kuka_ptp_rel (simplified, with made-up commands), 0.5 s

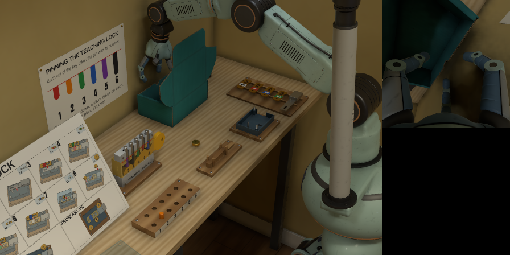R joints 1 49 54 1 62 -3, 678 -14 108, 12 1 -99, 99 2 12, 74, tips 0 -45 146, 39 23 146, -39 23 147. Torso joints 285. Base. Camera -421 1337 1101, 47 -67 -57, -82 -58 0

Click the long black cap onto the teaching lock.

PTP_REL {A1 0.53, A2 0.37, A3 -0.05, A4 0.16, A5 -0.31, A6 -0.59}
GRIP(74.5)
